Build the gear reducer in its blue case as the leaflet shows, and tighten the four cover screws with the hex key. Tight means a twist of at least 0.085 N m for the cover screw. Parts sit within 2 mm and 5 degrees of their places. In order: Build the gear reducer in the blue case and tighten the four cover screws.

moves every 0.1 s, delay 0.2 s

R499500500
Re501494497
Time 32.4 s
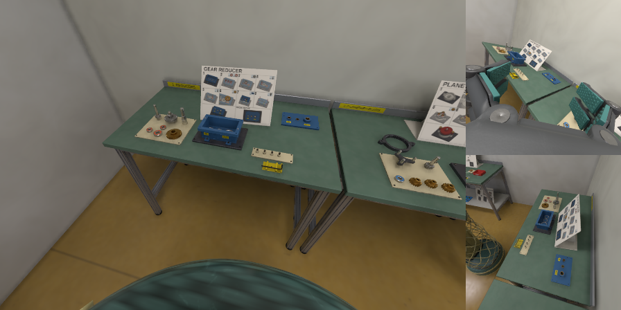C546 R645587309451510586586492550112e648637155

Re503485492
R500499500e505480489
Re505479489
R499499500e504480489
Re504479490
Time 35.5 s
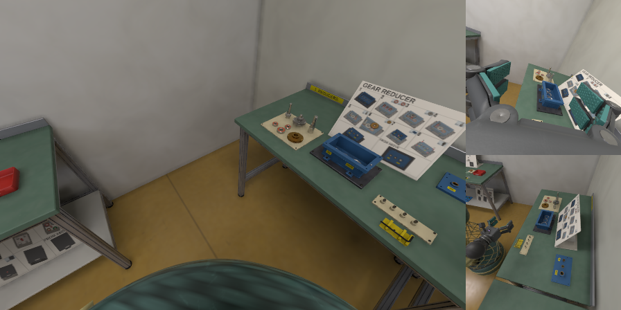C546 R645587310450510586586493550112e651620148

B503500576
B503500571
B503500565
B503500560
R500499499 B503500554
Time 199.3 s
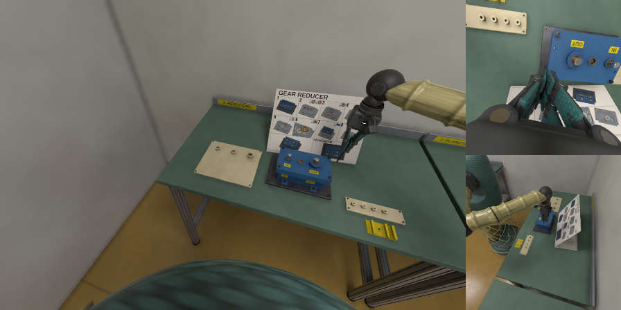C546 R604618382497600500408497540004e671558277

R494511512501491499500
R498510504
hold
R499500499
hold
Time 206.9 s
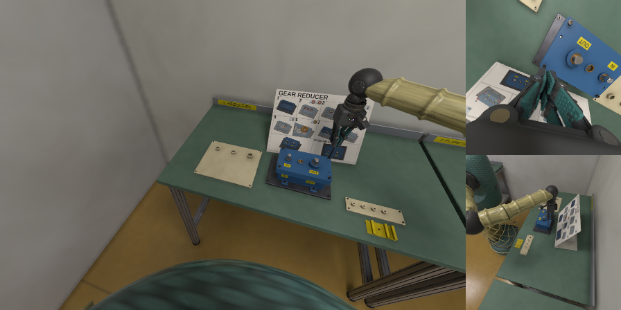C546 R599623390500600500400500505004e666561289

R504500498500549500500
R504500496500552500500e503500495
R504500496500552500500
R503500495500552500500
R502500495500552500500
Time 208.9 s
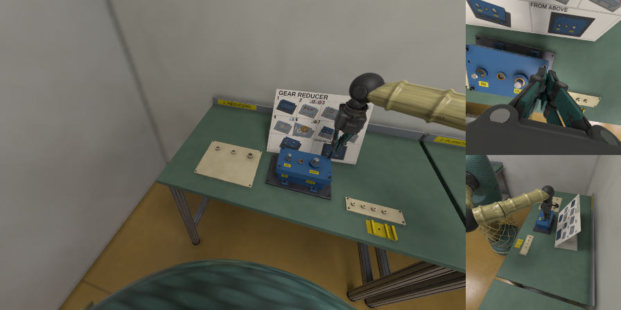C546 R598623384500600500589500454004e667554285

R496500504500552500500
R497500505500552500500e496496505
R498500505500552500500e497497504
R499500505500552500500e497497504
R500500505500552500500e496496505
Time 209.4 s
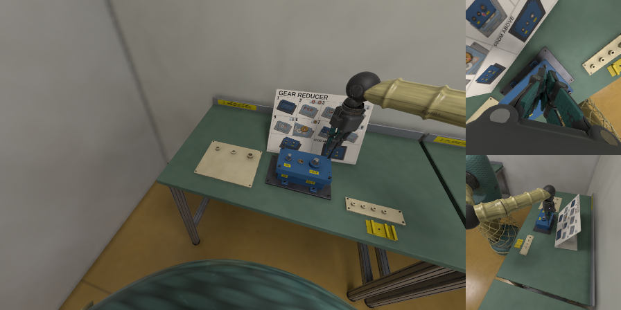C546 R597623387500600500512500401004e665551287

R501500505500551500500e497496503
R501500503500536500500
R500500501500516500500
hold
hold
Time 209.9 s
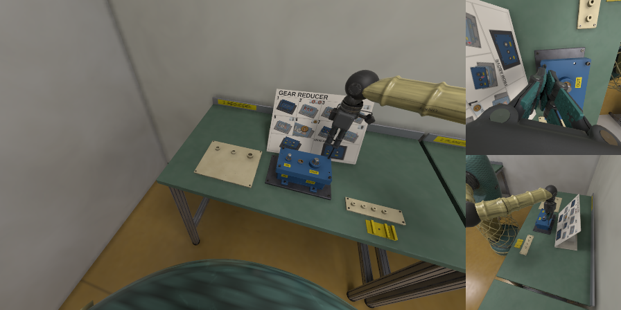C546 R597623389500600500437500422004e663549289

R499496500500501500500
R499494500500500500500
R498493498500481501500
R497496496500460501500
R498499495500450500500e503507498
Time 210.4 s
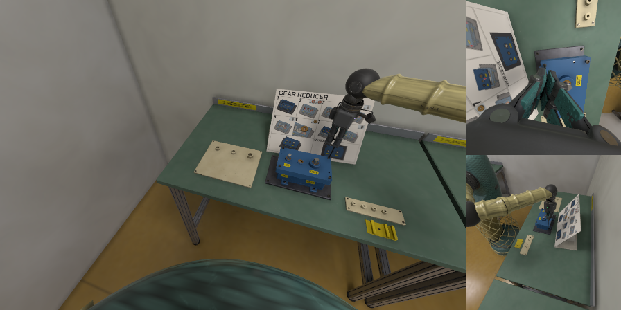C546 R597622389500600500438500421004e663548289

R499500494500448500500e504508497
R500500494500448500500e504506496
R501499494500448500500e504505495
R501499495500448500500e504506495
R502500496500449500500e503507497
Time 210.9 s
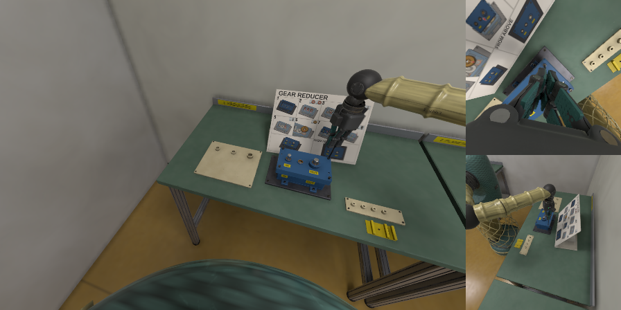C546 R596622386500600500527500404004e665551287

R504500496500450500500
R504499496500450500500
R504499497500450500500
R504499499500450500500e502506498
R505500501499450500500e502508499
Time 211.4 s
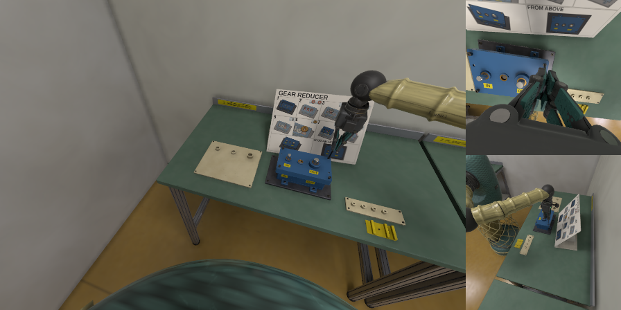C546 R598622384500600500594500466004e667553285

R506500501499450500500
R505500502500450500500
R504499502500450500500
R503499503500450500500e501505500
R502500504500450500500
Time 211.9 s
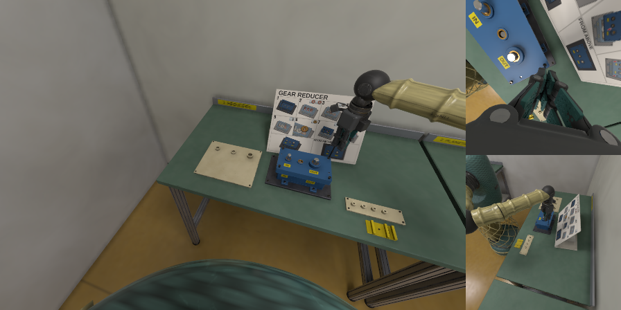C546 R601622385500600500583500555004e668556284

R502501505500450500500
R501500505500450501500
R500499505500450501500e499505503
R499499505500449500500e498506505
R498500506500448500500e498506505
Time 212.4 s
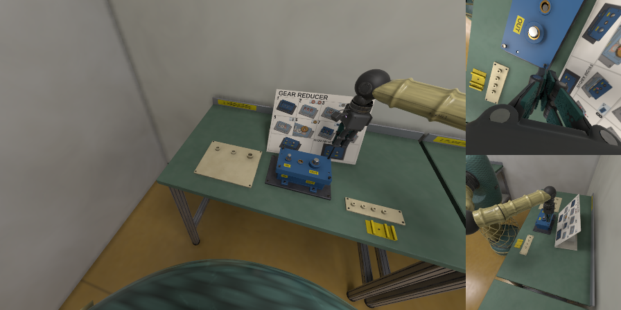C546 R603622387499600500505500600004e668557284

R496500506500448500500
R495500504500448500500
R495499503500448500500
R495500502500448500500e498503504
R494501502500449500500e499506503
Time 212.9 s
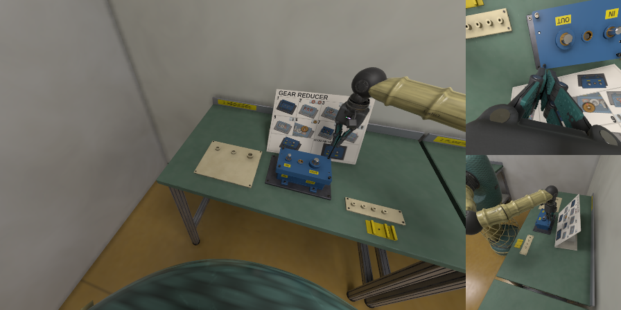C546 R601622390500600500420500561004e666559287

R496504501500466500500
R498505501
R501504499500515500500
R503502498500538500500
R504500497500549500500
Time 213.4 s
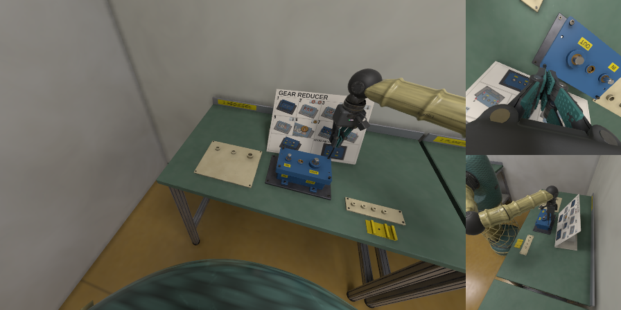C546 R600623391500600500400500508004e666561289

R504500497500551500500e503500495
R504500496500552500500e503501495
R503500495500552500500e502498496
R502500494500552500500e502497496
R500500494499551500500e502497496
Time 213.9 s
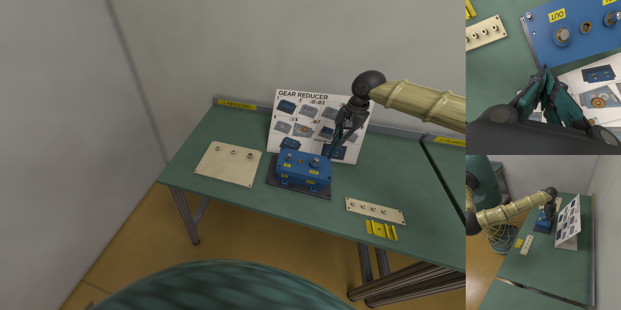C546 R602623389500600501446499584004e667560287

R499500494499549500500e501496497
R498500495499549500500e500497499
R497500495499550500500e501498498
R497500495500550500500e501499498
R496500495500549500500
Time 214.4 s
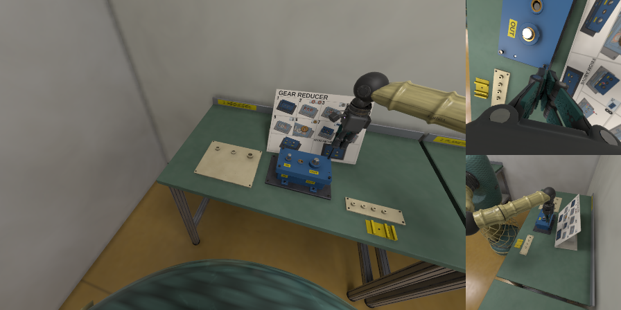C546 R602624386500600500536500593004e668559284

R495500496500550501500
R495500497499550500500
R494500498499550500500
R494500499500549500500e498499503
R494500500500549500500
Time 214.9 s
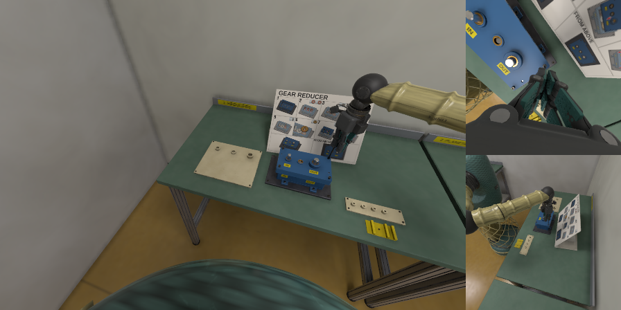C546 R600624384500600500596500526004e668556284

R494500501500550501500
R494500502500551500500
R494500503500551500500e497496504
R495500504500551500500e497499505
R497500505500551501500e496498506
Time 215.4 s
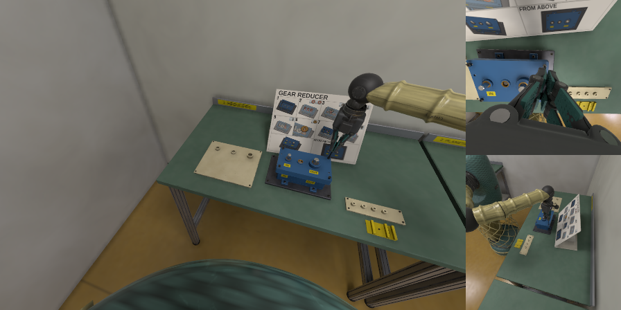C546 R597624385500600500578500438004e666554285

R498500505500552501500e497496504
R498500505500552500500e497497504
R499500505500552499500
R500500505500552500500
R501500505500551500500
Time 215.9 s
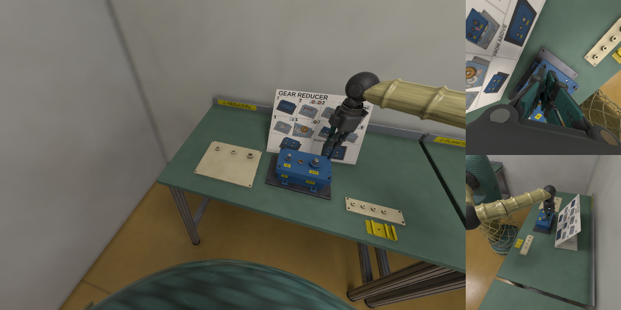C546 R596624387500600500494500400004e665552288

R501500503500536500500
R500500501500516500500
hold
hold
R499497500500502500500
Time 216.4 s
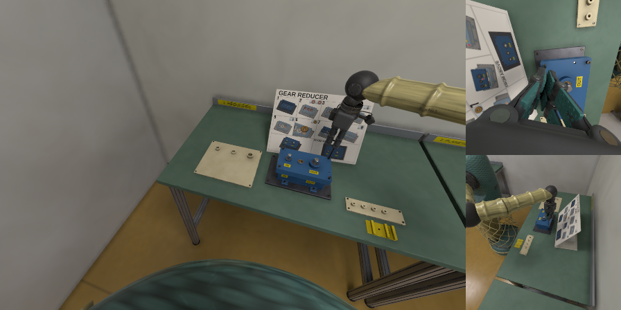C546 R597624389500600500436500423004e663549289

R499494500500500500500
R498493498500481500500e502503498
R497496496500459500500e503508498
R498499494500449500500
R499499494500449500500
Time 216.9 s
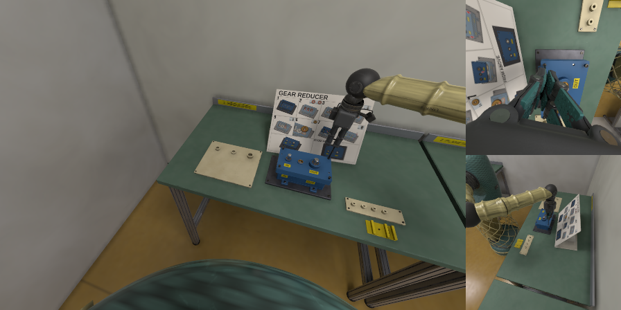C546 R597622389500600500452500412004e664549289

R500499494500448501500
R500499495499448500500e504507496
R501500495500448500500
R503501496500449500500
R504499496500450500500
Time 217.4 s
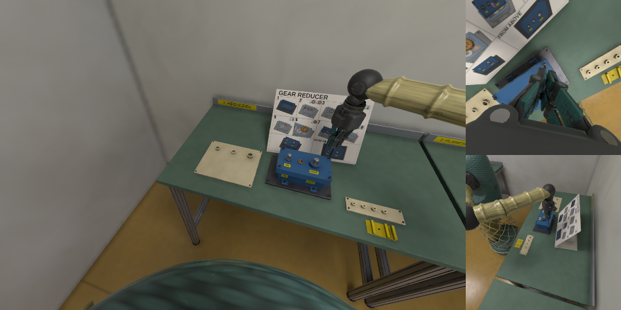C546 R597622386500600500545500411004e665552287

R504499496500450500500e504506495
R504499498500450500500e503507497
R505500499499450500500e502505498
R505500500500450500500e502505498
R504500501500450500500e502505498
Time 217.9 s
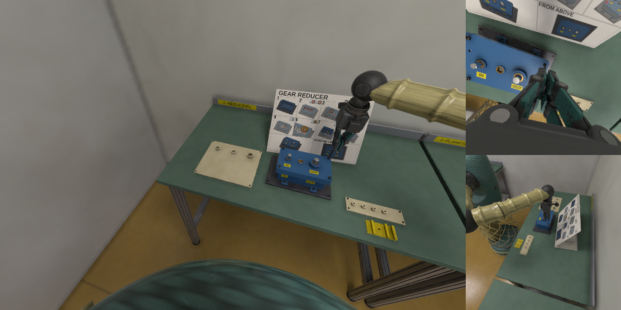C546 R599622384500600500599500484004e667555284

R504499502500450500500e501503499
R504500502500450500500e501503499
R504500503500450500500e500504501
R503500504500450500500e500503501
R501500505500450500500e499504503
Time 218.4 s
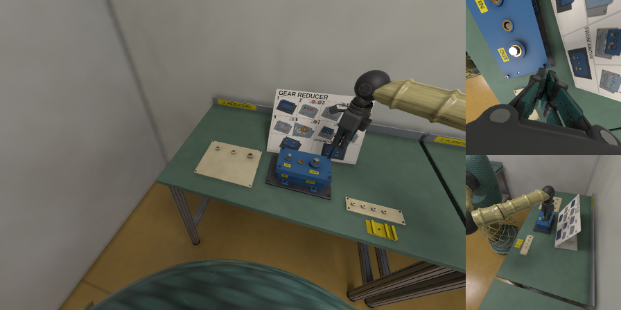C546 R602622385500600500572500570004e668557283

R500499505500450500500e499504503
R500499505500450500500e498502504
R499499506500449500500e497503506
R498500505500448500500e497503506
R497500505500448500500e497504506
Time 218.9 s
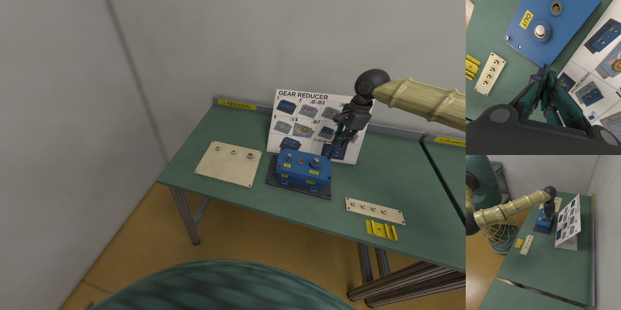C546 R603622388500600500486500599004e668559285

R496500504500448500500
R495500504500448500500
R495500503500448500500
R494501502500449500500e499505503
R495503500500466500500
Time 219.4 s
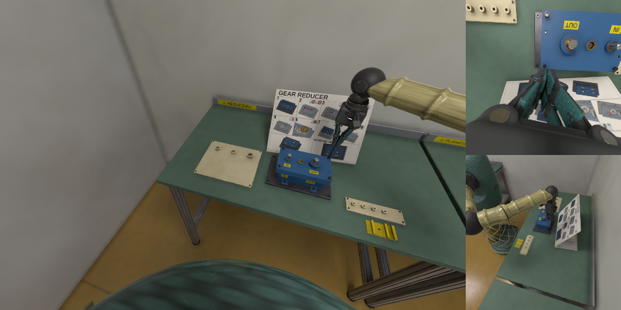C546 R601622390500600500410500544004e666560288

R498506500
R501505499500514500500
R503502498500538500500
R504500498500549500500
R504500497500551500500e503500495
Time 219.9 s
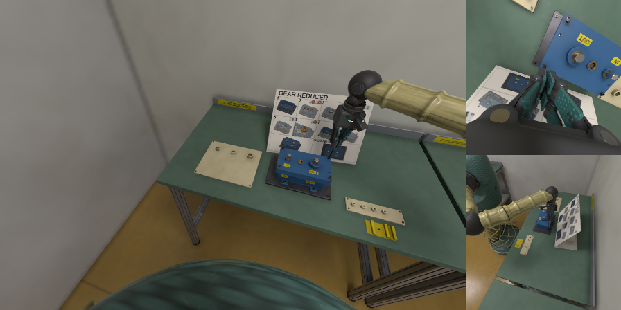C546 R600624390500600500403500522004e666562289

R504500496500552500500e503501495
R503500495500552500500e502499496
R502500495499552500500e502497496
R500500494499551500500e502497496
R499500494500550500500e501496497
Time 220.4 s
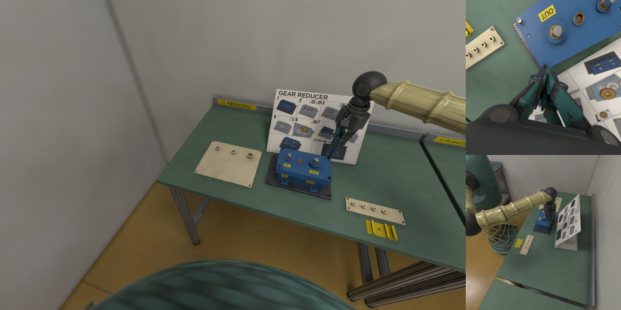C546 R602624388500600501463499593004e667561286

R498500494500549500500e501497497
R497500495499550500500e501498498
R497500495499550501500e500497499
R496500496500549501500e500497499
R495500496500549500500e500497499
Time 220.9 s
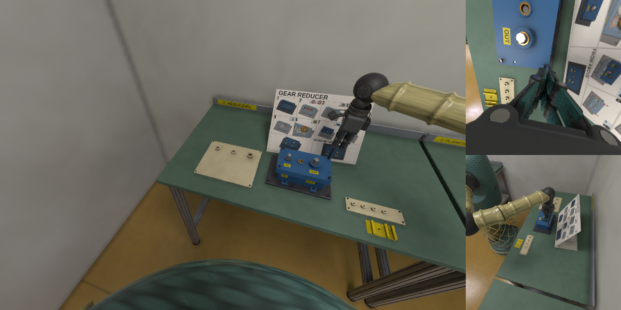C546 R602624386500600500553500585004e668559284

R494500497499550500500e499497501
R494500498499550501500e498498503
R494500499500550500500e498497503
R494500500500549500500e498497503
R494500501500550500500e498498503
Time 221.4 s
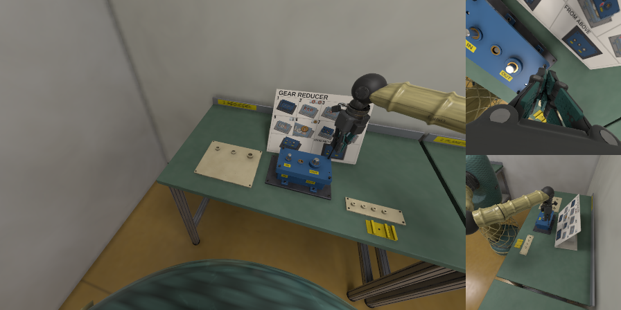C546 R600624384500600500600500508004e668557284

R494500502500551501500
R495500503500551500500
R495500504500552500500
R496500505500552500500
R497500505500551500500e498498503
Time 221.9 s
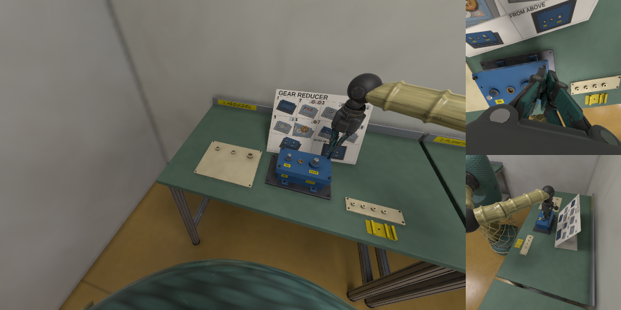C546 R597624385500600500565500424004e666555286

R499500505500551500500e498499503
R499500505500552500500e497497504
R500500505500552500500e497497504
R501500505500551500500
R501500503500536500500
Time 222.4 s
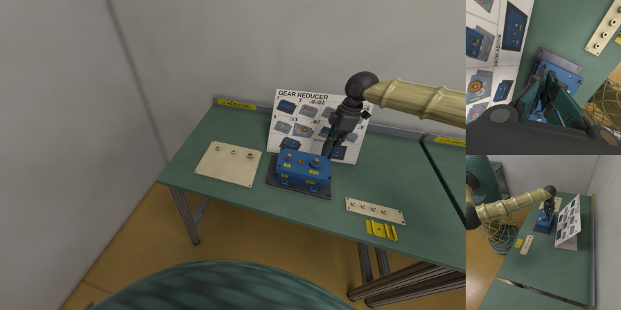C546 R596624388500600500474500404004e664553288

R500500501500515500500
hold
R499500500500501500500
hold
hold
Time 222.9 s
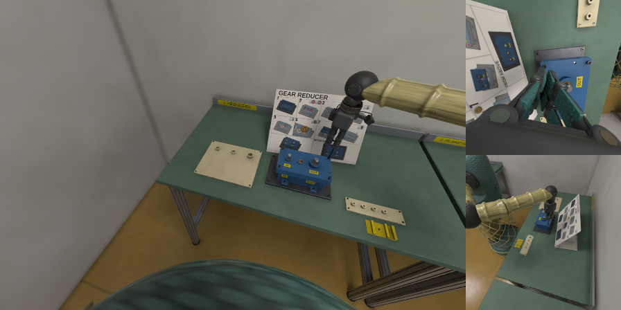C546 R597624389500600500437500423004e664551289

R500497500500501501500
R499494499500500501500
R498493498500481500500
R497496496500460500500
R497498495500450500500e503506497
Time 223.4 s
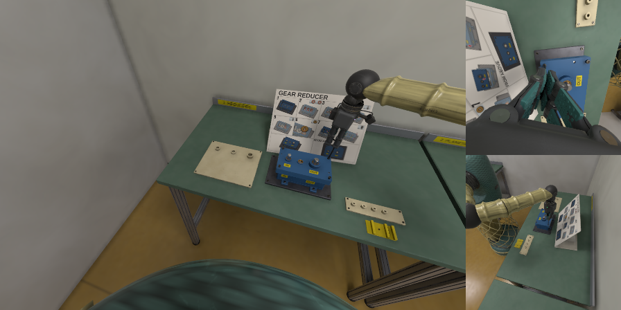C546 R597623389499600500438499421004e664551289

R499499494500448500500e504508496
R500500494500448500500e504507496
R500500494500448501500e504505495
R501499495500448500500e504505495
R502499495500449500500
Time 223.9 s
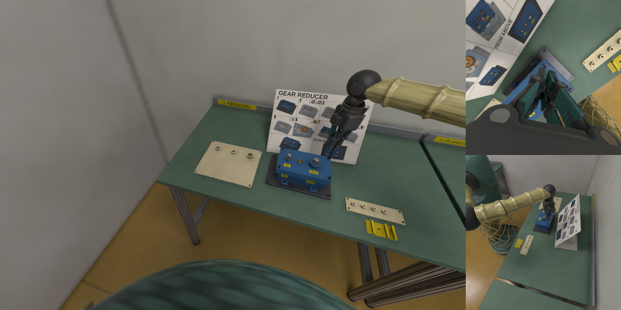C546 R596622386500600500527500404004e665553287

R504500496500449500500
R504500497500450500500
R504500498500450500500e502506498
R504499499500450500500e503508497
R505500500500450500500
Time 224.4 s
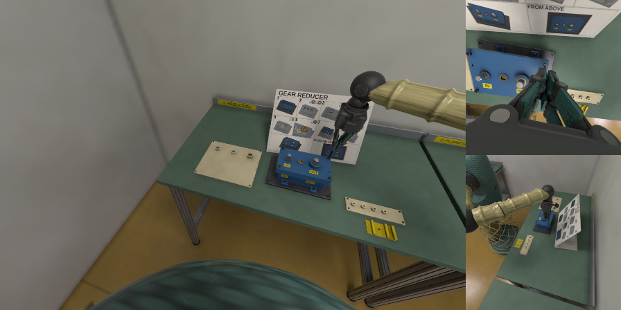C546 R598622384500600500594500466004e667555285

R506500501500450500500
R505500502499450500500
R504499502499450500500e501506500
R503499503500450500500
R503500504500450500500
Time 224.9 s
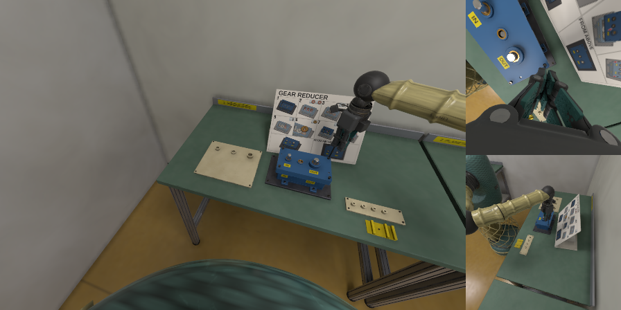C546 R601622385500600500583500555004e668557284

R502500505500450500500
R500500505500450500500e499504503
R500499506500450500500e499505503
R499499506500449500500e498503504
R498500505500448500500e498502504
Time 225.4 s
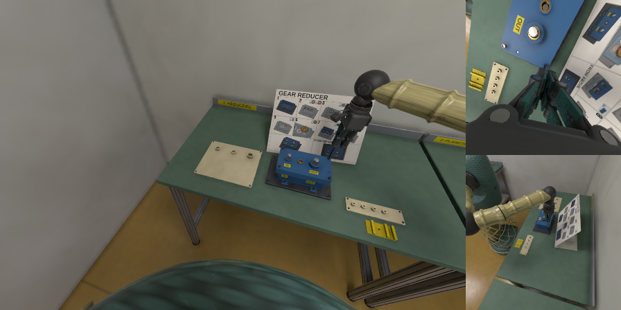C546 R603622387500600500505500600004e668559285

R496500505500448500500e497504506
R495499504500448500500e497504506
R495500504500448500500e498503504
R495500503500448500500e498502504
R494501502500449500500e498503504
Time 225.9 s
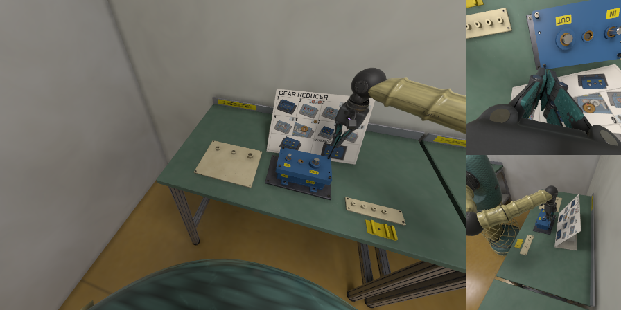C546 R601622390500600500420500561004e666561287

R496503501500465500500
R498506500500487500500
R501505499500515500500
R503502499500538500500
R505500498500549500500e503499495
